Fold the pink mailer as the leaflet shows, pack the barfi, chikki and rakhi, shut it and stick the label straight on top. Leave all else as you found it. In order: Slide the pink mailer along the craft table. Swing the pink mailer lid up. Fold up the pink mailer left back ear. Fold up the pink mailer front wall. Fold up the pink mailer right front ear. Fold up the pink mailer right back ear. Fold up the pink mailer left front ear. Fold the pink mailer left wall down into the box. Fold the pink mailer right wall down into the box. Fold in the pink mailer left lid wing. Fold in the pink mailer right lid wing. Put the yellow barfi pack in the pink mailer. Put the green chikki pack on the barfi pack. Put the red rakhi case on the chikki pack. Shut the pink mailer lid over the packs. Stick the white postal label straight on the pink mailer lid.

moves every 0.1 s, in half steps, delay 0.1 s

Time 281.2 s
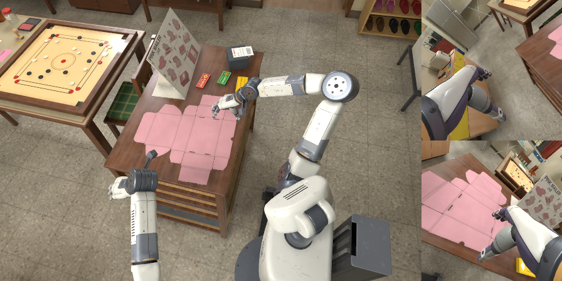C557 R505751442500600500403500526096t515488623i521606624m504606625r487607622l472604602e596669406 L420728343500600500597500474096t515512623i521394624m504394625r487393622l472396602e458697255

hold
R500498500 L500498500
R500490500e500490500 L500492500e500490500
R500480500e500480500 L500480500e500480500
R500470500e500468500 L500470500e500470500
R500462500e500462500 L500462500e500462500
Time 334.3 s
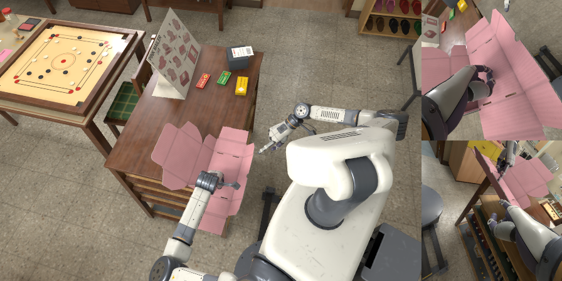C557 R561783420491600496409490459000t533578594i526644597m505540564r490538559l478537555e646703393 L493779366498598480486480403000t533422595i529390621m505460564r490463559l478462554e460726276

hold
hold
R500502500 Li500508503
R499504502 L499520492
R499504502e496498499 Le506490508
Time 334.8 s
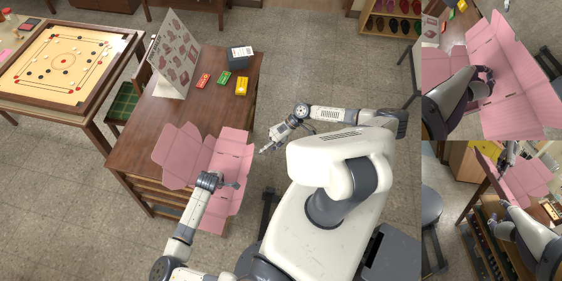C557 R561783420491600496409491459000t533578594i526644597m505540564r490538559l478537555e646703394 L493779366498598480486480403000t533422594i529390622m505460564r490463559l478462554e460726276

Re491492498 Le509482508
Re490488497 Le512476507
Re488488496 Li499508502e515474507
Re487488494 Li499508502e515472507
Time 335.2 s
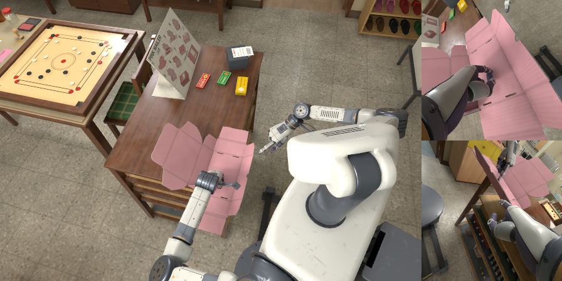C557 R561783420491600496409490459000t533578594i526644597m505540564r490538559l478537555e644701393 L493779366498598480486480403000t533422595i529391622m505460564r490463559l478462554e462721275

Re487488494 Le516472508
Re487488494 Li500508502e515474507
R499500502e488490496 Le514478509
Re493492496 L498518490i500507502e511484509
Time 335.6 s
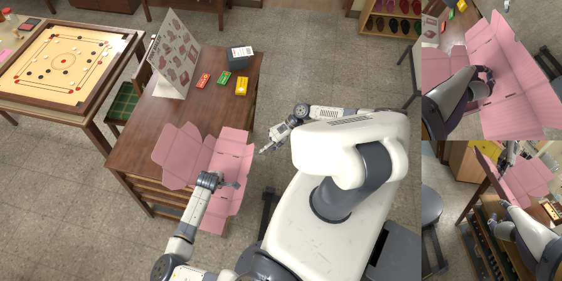C557 R561783420491600496409491459000t533578594i526644597m505540564r490538559l478537555e642699392 L493779366498598480486480403000t533422595i528391622m505460564r490463559l478462554e463717275

Le508492509
hold
hold
hold
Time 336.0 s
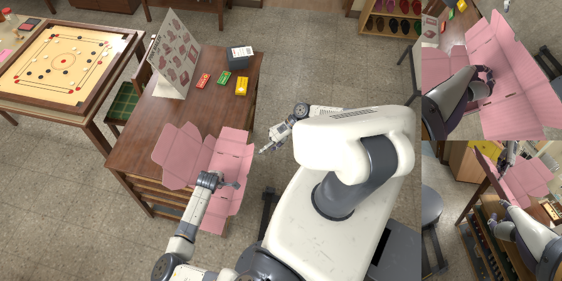C557 R561783420491600496409491459000t533578594i526644597m505540564r490538559l478537555e641698392 L493779366498598480486480403000t533422595i529390621m505460564r490463559l478462554e464715275

R500500500
R498500499 L496518489 B500499500
R498500496 L496518486 B501497501
R501502493 L497518485 B502496502
R499502492 L498518483i500508503 B502495502
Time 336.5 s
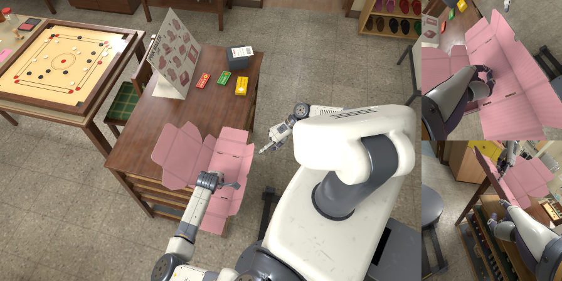C557 R561783420491600496409491459000t533578594i526644597m505540564r490538559l478537555e641697392 L493779366498598480486480403000t533422595i529390621m505460564r490463559l478462554e464715275

R499502489 L495518481489502504500 B502494502
R500500484 L495518478 B503492503
R501502483500502500500 L496518476 B503491503
R500502482 L496518473489502501500 B503490503
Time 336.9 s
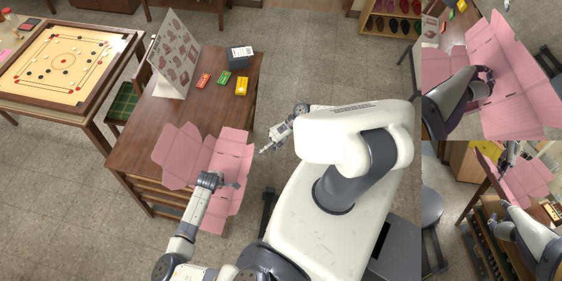C557 R561783420491600496409491459000t533578594i526644597m505540564r490538559l478537555e642697394 L493779366497598480486480403000t533422595i529390621m505460564r490463559l478462554e465715275

R499500479500502500500 L496518473 B504490504
R499500476 L496520471 B505488504
R499500476498502499500 L494520469490502502500 B504487505
R500502474498502499500 L494520467i500506502 B504487505
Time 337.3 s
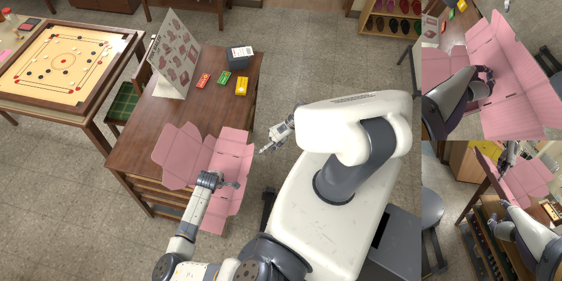C557 R561783420492600496409491459000t533578594i526644597m505540564r490538559l478537555e645696399 L493779367498598480486480403000t533422595i529391622m505460564r490463559l478462554e465715275

R500502472500502500500 L497518466489504504500 B505486505
R498502470500502500500 L494518464 B505485505
R498500470500502500500 L494518464 B505485505
R500500469500504500500 L494518464489502501500i500505502 B505484506
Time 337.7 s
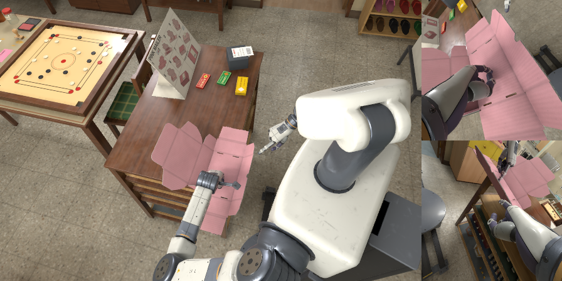C557 R561783421492600496409491459000t533578594i526644597m505540564r490538559l478537555e647695404 L493779366497598481486480403000t533422595i529391622m505460564r490463559l478462554e466714275

R499500466 L494518464489504501500 B505484506
R499502466 L494518464i499505501 B506484506
R498502467500502500500 L494518464 B505484506
R497502466 L492518462489502501500 B505483506
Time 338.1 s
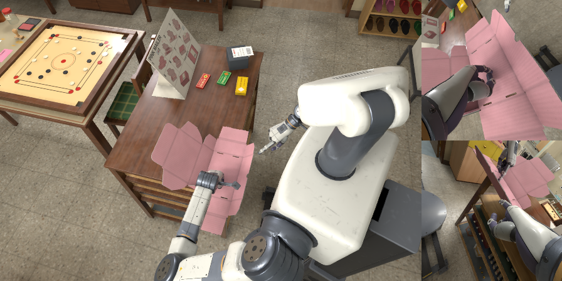C557 R561783420492600497409491459000t533578594i526644597m505540564r490538559l478537555e649694409 L493779366498598480486480403000t533422595i529391622m505460564r490463559l478462554e467714275

R499500466500504500500 L492518462489504504500 B505484506
R498500467 L494518464i499506502 B505484505
R497500469 L492518465490502502500 B505484505
R497502469498502499500 L492518465489502501500i499506502 B504484505
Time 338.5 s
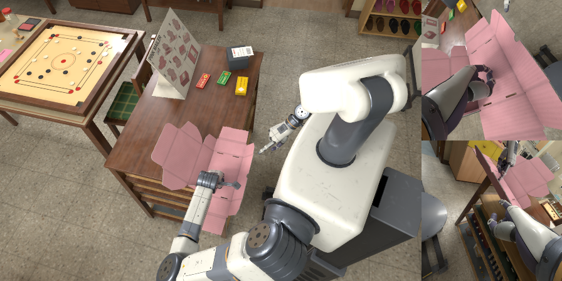C557 R561783420492600497409491459000t533578594i526644597m505540564r490538559l478537555e652693416 L493779367497598481486480403000t533422595i528391621m505460564r490463559l478462554e469712275

R497502472 L491518467 B504485506
R499502473500502500500 L494518467i500506502 B504487505
R497500475500502500500 L493518468490502502500 B504487505
R497500475 L493518468 B504488504
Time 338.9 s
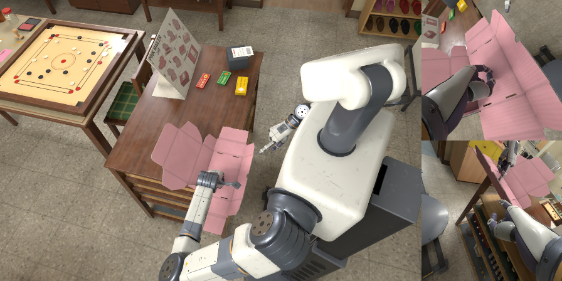C557 R561783421492600497409491459000t533578594i526644597m505540564r490538559l478537555e653694421 L493779367498598480486480403000t533422595i528392621m505460564r490463559l478462554e471711274

R496500476500502500500 L493518471489502501500i500505503 B503488504
R496500479 L493518474487502503500 B502489504
R498500480500502500500 L495518475i500504502 B503491503
R499500486 L495520478i500503501 B503492503
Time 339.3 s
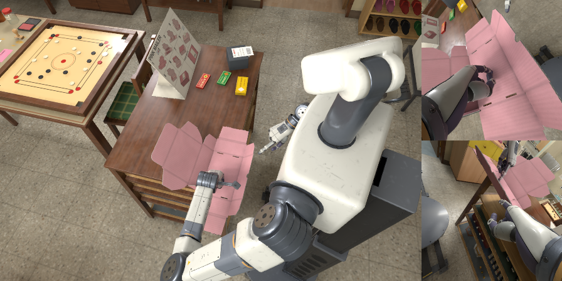C557 R562783421492600497409491459000t533578594i526644597m505540564r490538559l478537555e654694425 L493779367497598480486480403000t533422595i528392622m505460564r490463559l478462554e472709275

R495500488 L494520479489502501500i500503501 B501493502
R498500490 L495520481 B501494502
R499502492 L498520483i500502501 B502496502
R499502494500502500500 L497518487i500502501 B501497501
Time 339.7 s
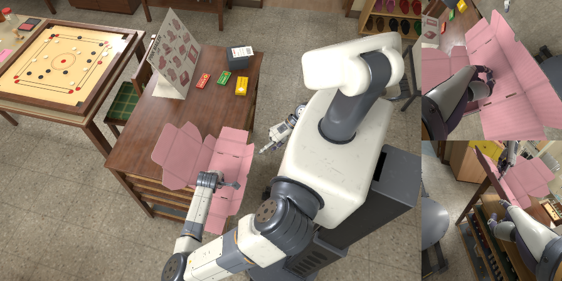C557 R561783421492600497409491459000t533578594i526644597m505540564r490538559l478537555e655695426 L493779366498598481486480403000t533422595i528391622m505460564r490463559l478462554e473709274

hold
R498500499 Li500501500
Li500503501
Li500503500
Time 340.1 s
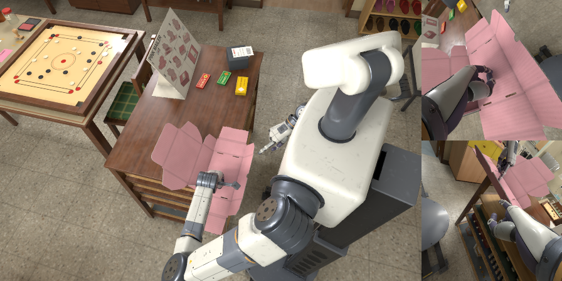C557 R561783420492600497409491459000t533578594i526644597m505540564r490538559l478537555e655695426 L493779366498598480486480403000t533422595i529390622m505460564r490463559l478462554e473708274

L498518493i500502500
hold
hold
L499500502500500500500i500503502
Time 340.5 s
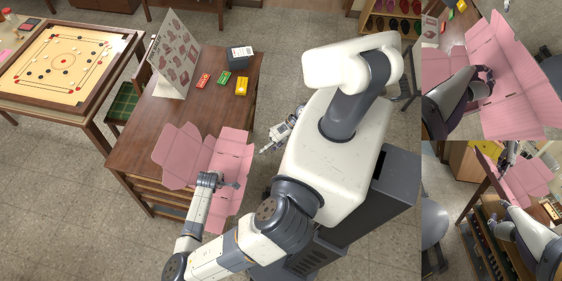C557 R561783420492600497409491459000t533578594i526644597m505540564r490538559l478537555e655695426 L493779366498598480486480403000t533422595i529390621m505460564r490463559l478462554e473708274

Re504510480 Li500504502
Re505524455 Li500503501
Re505532437 Li500499500
Re500534433 Li500498499
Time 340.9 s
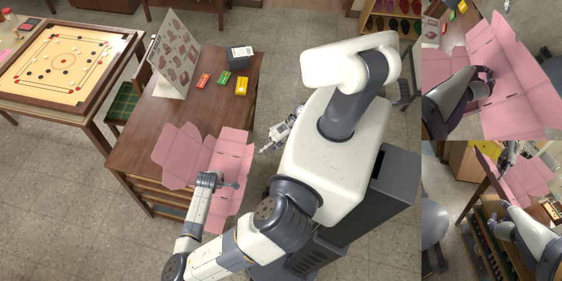C557 R561783421492600496409491459000t533578594i526644597m505540564r490538559l478537555e656699419 L493779367498598481485481403000t533422595i529392622m505460564r490463559l478462554e473709274

Re497532438 Li500498499
Li500498499
hold
hold
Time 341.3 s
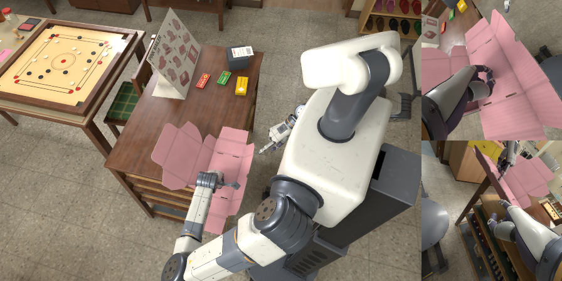C557 R561783420492600497409491459000t533578594i526644597m505540564r490538559l478537555e655703411 L493779366498598480486480403000t533422595i529391621m505460564r490463559l478462554e473708274

hold
Li500499500
hold
L500504500
L500508500
L500512500
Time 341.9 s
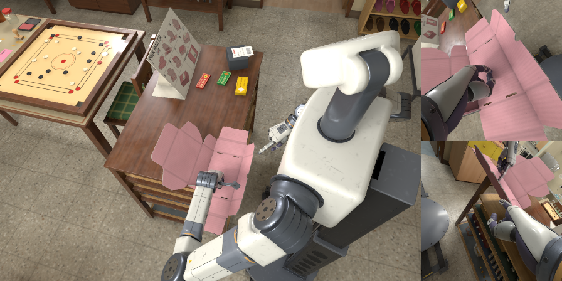C557 R561783420492600497409491459000t533578594i526644597m505540564r490538559l478537555e655703411 L493779367498598481486480403000t533422595i529390621m505460564r490463559l478462554e473708274

hold
L498514499
hold
hold
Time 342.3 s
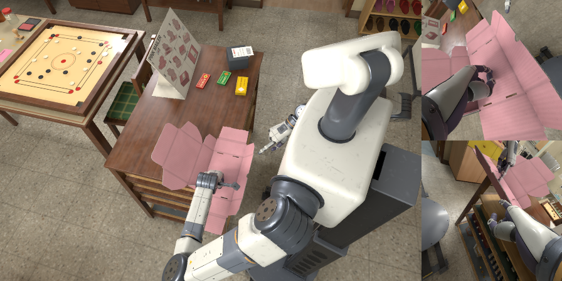C557 R561783420492600497409491459000t533578594i526644597m505540564r490538559l478537555e655703411 L493779367498598482485482403000t533422595i529391622m505460564r490463559l478462554e474709274

Li500498499
hold
hold
R478506539497484503500e473516543
R458512574496468505500 L501514498
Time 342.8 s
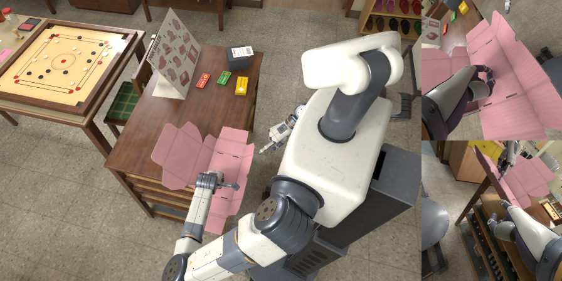C557 R560783422491600496410491457000t533578594i526644597m505540564r490538559l478537555e654704413 L493779367498599483485483403000t533422595i529390621m505460564r490463559l478462554e474709274

R446514582500462500500 L500514500i500498499
R452518562506464492500
R458514538510466488500 L500516497
R461506525513468485500 Li500498499
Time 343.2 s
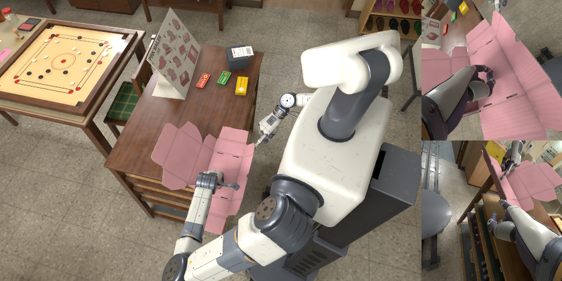C557 R552786434494600496422493437000t533578594i526644597m505540564r490538559l478537555e643708427 L493779367498599483485483403000t533422595i529392621m505460564r490463559l478462554e474708273

R458486523511476486500 L500514497i500497499
R453470526510480490500
R448460522509478492500 Li500497500
R445460514509472492500 L500514497i500497500
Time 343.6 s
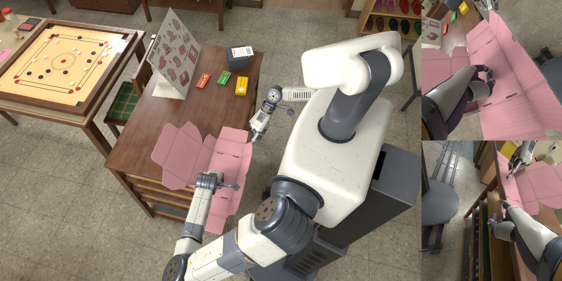C557 R542782439503600505436506423000t533578594i527643597m505540564r490538559l478537555e629710440 L493779367498599483485483403000t533422595i529391621m505460564r490463559l478462554e474709273

R441462506509468492500i500500499
R438464501511466493500i500502497
R438470491507468495500i500504495
R441476478501470498500i499506493
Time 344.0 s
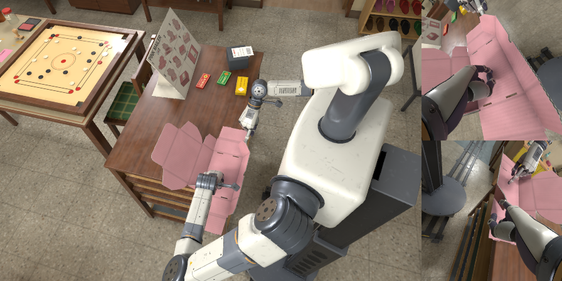C557 R531775440506599513455515412000t533578594i527642598m505540564r490538559l478537555e615713447 L493779367498599484485483402000t533422595i529391622m505460564r490463559l478462554e474708273

R449486461498478499500i499506493
R458494447499484502500i499505494 Li500496498
R471508440500488500500i499502497
R483518439500490500500i500498502
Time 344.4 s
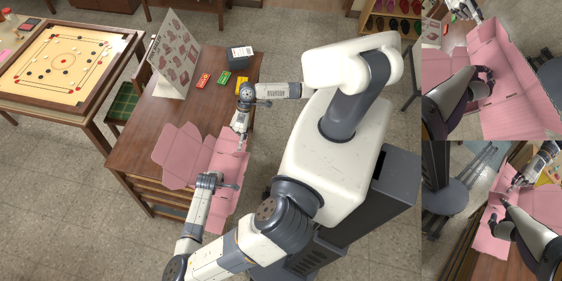C557 R523773430504599514467514407001t533578594i526648592m505540564r490538559l478537555e605717446 L493779367499599484485483402000t533422595i529390621m505460564r490463559l478462554e474708273

R497530443500490500500i501498503
R509536451499490502500i502494507
R513528469i503492508
Ri504495505 Li499497499
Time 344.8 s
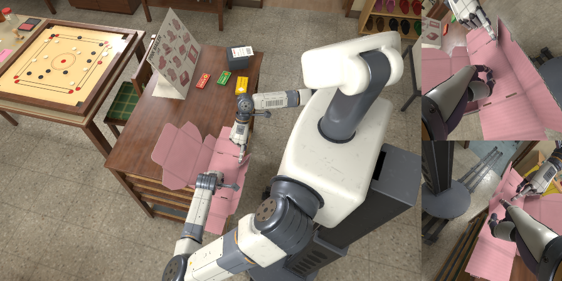C557 R523778421503599514473514405000t533578594i527643597m505540564r490538559l478537555e604719442 L493779367499599483485483403000t533422595i529390621m505460564r490463559l478462554e474708273

R502504501i503497502
Ri502502498
Ri500504496
Ri497504496
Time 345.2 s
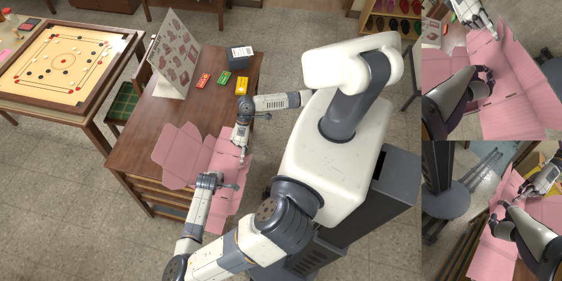C557 R523779420503599514473514405000t533578594i529642598m505540564r490538559l478537555e605720442 L493779367499599483485483403000t533422595i529390621m505460564r490463559l478462554e474708273

Ri495504496 Li500497499
R496498505i495503496
R491486521500504500500i497502498e493500502
R487472541500506500500i501500501
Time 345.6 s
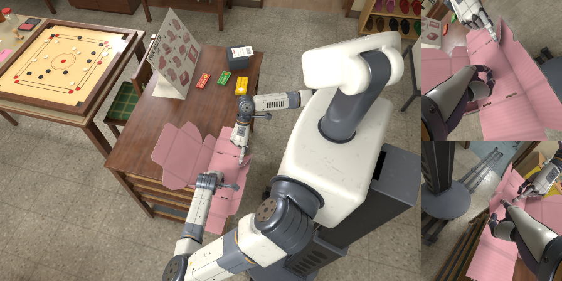C557 R523778421503599514473514405000t533578594i523646594m505540564r490538559l478537555e605720442 L493779367499599483485483403000t533422595i529390621m505460564r490463559l478462554e474708273

R491468555498510499500i505497504
R503474562500510497500i505497503
R516486562501510498500i502498502
R526498560500512500500
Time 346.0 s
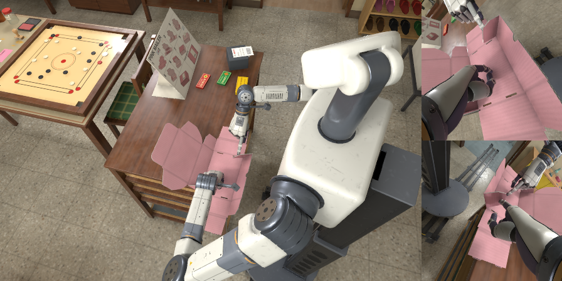C557 R523773431505599513467514407000t533578594i527643597m505540564r490538559l478537555e605717445 L493779367499599483485483403000t533422595i529390621m505460564r490463559l478462554e474709273

R531506554499518502500
R527510553499520502500
R488516562497506500500
R446520575496490502500
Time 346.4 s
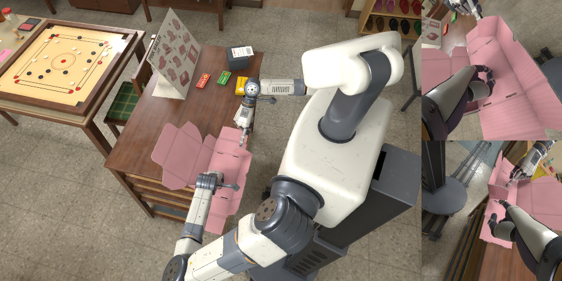C557 R528774443505599512457513411000t533578594i527643597m505540564r490538559l478537555e610713448 L493779367498599483485483403000t533422595i528390621m505460564r490463559l478462554e474709273

R416520581493480502500
R409520580493480502500
R402520570493484502500 L500516500
R400522553492488504500
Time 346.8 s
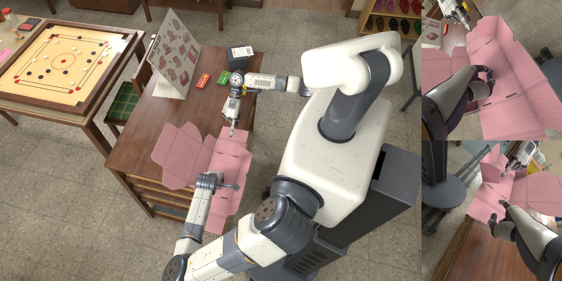C557 R512777457503600508467508406000t533578594i527643597m505540564r490538559l478537555e593715450 L493779367499599483485483403000t533422595i529390621m505460564r490463559l478462554e474709273

R402524538492492504500 L501514498
R409524529493496502500
R428520521494498501500 Li501496499
R463512511
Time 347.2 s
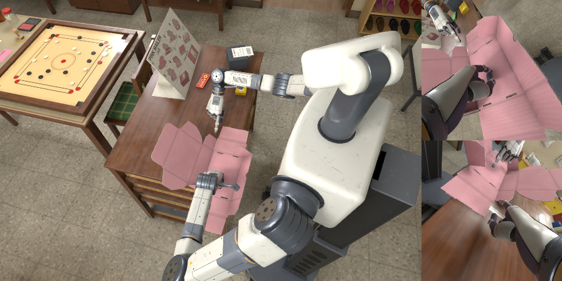C557 R492782464500600501473501404000t533578594i527643597m505540564r490538559l478537555e559709448 L493779367499599483485483402000t533422595i529390621m505460564r490463559l478462554e474709273

hold
hold
Li500496498
L500514500
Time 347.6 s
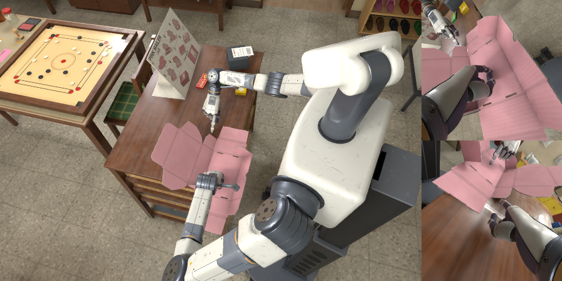C557 R491782464500600501473501404000t533578594i527643597m505540564r490538559l478537555e557708448 L493779367498599483485483402000t533422595i529390622m505460564r490463559l478462554e474709273

hold
hold
R499504502
Li500497499
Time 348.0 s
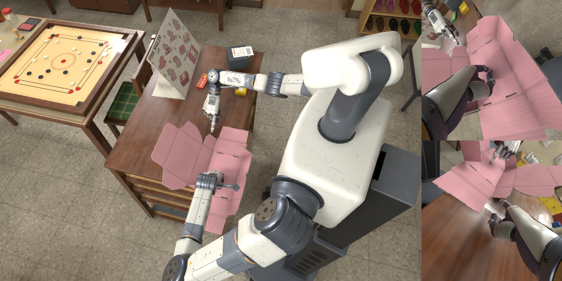C557 R491782464500600501472501404000t533578594i527643597m505540564r490538559l478537555e557708448 L493779367499599483485483403000t533422595i529389621m505460564r490463559l478462554e474709273

hold
hold
R486516486499500502500
R477528468 Li500497499
R481528456497498500500
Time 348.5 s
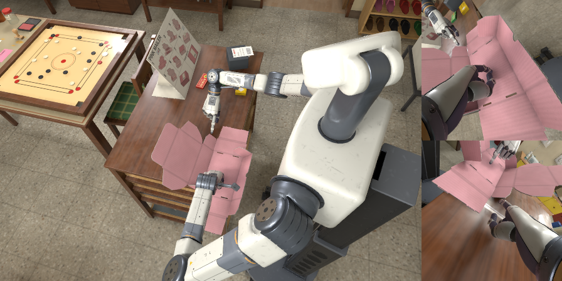C557 R490783463500600501472501404000t533578594i527643597m505540564r490538559l478537555e556708447 L493779367498599483485483403000t533422595i529390621m505460564r490463559l478462554e474709273

R497516459
R518492471
R537470484500502500500i500501499
R545458483500504500500
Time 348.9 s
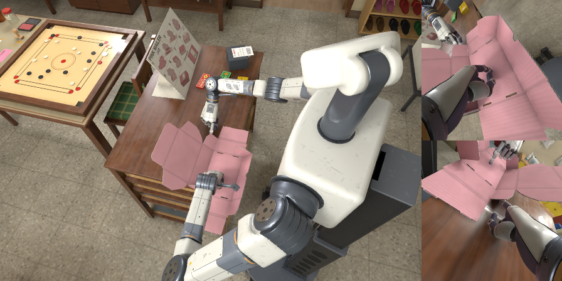C557 R489786455500600500473500404000t533578594i526643597m505540564r490538559l478537555e559712444 L493779367499599483485483403000t533422595i529390621m505460564r490463559l478462554e474709273

R542460470500508500500i501502498
R534464458503514500500i502502498 Li500497499
R528468450507520498500i503502497
R524474445508528496500i503504494
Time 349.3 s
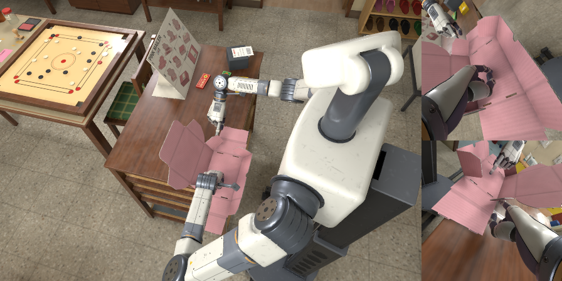C557 R498777449500600503466503406000t533578594i527644597m505540564r490538559l478537555e580718446 L493779367499599483485483403000t533422595i529390621m505460564r490463559l478462554e474709273

R522482441508532494500
R518490440508536494500i501504494
R514496439507538495500i500504494
R508506442507540495500i498504494
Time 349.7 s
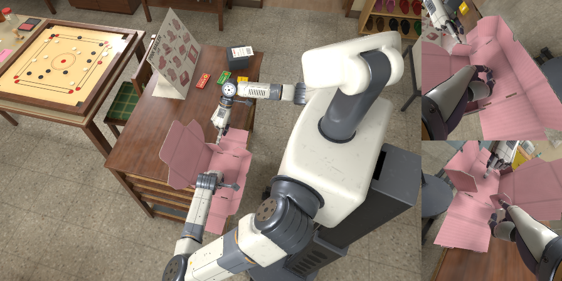C557 R502774438505600508449509415000t533578594i528644597m505540564r490538559l478537555e589720444 L493779367499599483485483403000t533422595i529390621m505460564r490463559l478462554e474709273

R503516446504538495500i497504494
R491526448503536497500i497504494
R483534455501532498500i499504494
R484526472500522500500i502504494
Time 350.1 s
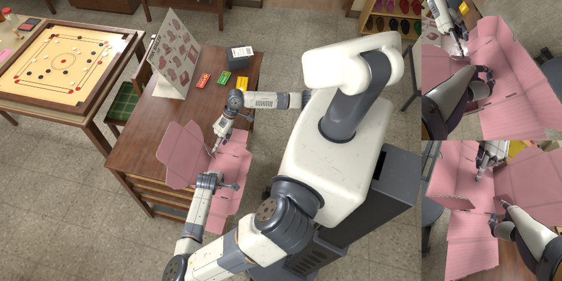C557 R503777426510599509427514434000t533578594i524645595m505540564r490538559l478537555e594726435 L493779367498599483485483403000t533422595i529390621m505460564r490463559l478462554e474709273

Ri505504494
Ri507503494 Li500498499
Ri507503494
Ri504503494
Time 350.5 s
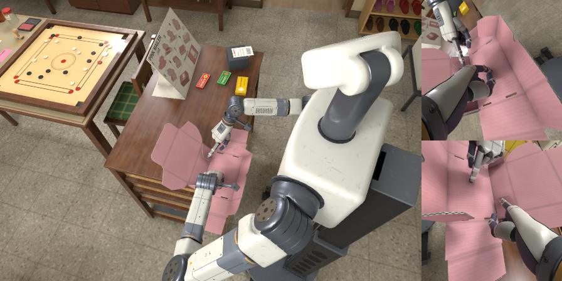C557 R502779423511599509422514439001t533578594i529648591m505540564r490538559l478537555e594727433 L493779367499599483485483403000t533422595i529390621m505460564r490463559l478462554e474709273

Ri499504494
Ri494504494
Ri490503495
Ri489499501
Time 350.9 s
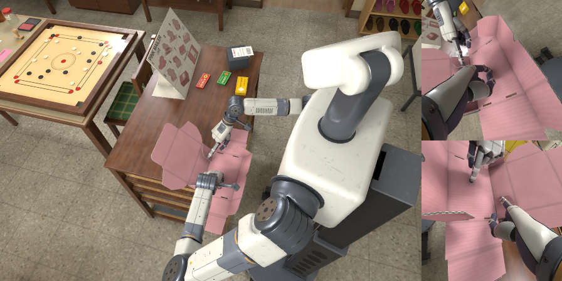C557 R502779423510599509422514439003t533578594i529651586m505540564r490538559l478537555e594727433 L493779367498599483485483403000t533422595i529390621m505460564r490463559l478462554e474709273

Ri490496506
Ri496495507
Ri504497505
Ri511497505
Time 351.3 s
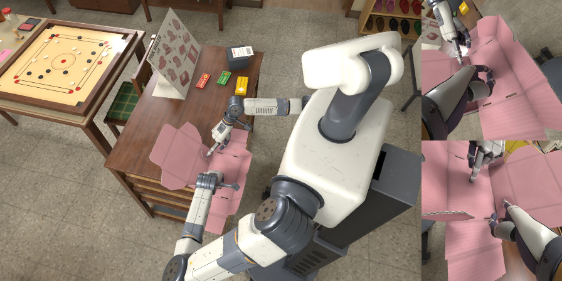C557 R502779423510599509422514439001t533578594i519647592m505540564r490538559l478537555e594727433 L493779367498599483485483403000t533422595i529390621m505460564r490463559l478462554e474709273

Ri511497504
Ri511499500
R499500504500498500500i509503494
R508488519500488500500i503504494
